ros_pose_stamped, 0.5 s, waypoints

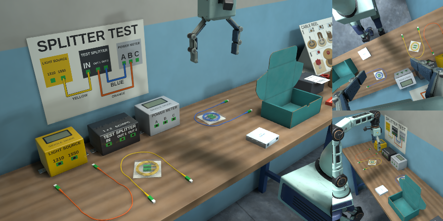R 397 170 344, 0 0 -100, 0 100 0, 138. Base. Camera -337 705 617, 80 -39 -45, -46 -89 -4
pose: {position: {x: 0.3971, y: 0.1699, z: 0.3445}, orientation: {x: 0.000, y: 1.000, z: 0.000, w: 0.001}}
gripper: {position: 0.1380}
base: {forward: 0.0000, left: 0.0000, turn_left: 0.000}

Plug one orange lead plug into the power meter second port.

pose: {position: {x: 0.3974, y: 0.1708, z: 0.3443}, orientation: {x: 0.000, y: 1.000, z: 0.000, w: 0.000}}
base: {forward: 0.0074, left: 0.0545, turn_left: 0.009}
